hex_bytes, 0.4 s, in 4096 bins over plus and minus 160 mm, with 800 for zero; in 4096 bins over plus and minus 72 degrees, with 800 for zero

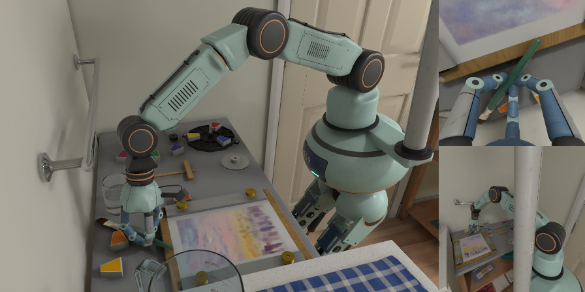R -171 582 552, -1 98 -20, -50 -17 -85, 8, tips 0 -17 146, 7 7 144, -6 7 143. Base. Camera 1425, 0 51 86, 100 0 0

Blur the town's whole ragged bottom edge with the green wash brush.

82582E6E1800800800FFF8008008008037EE8047F17F0804800800800
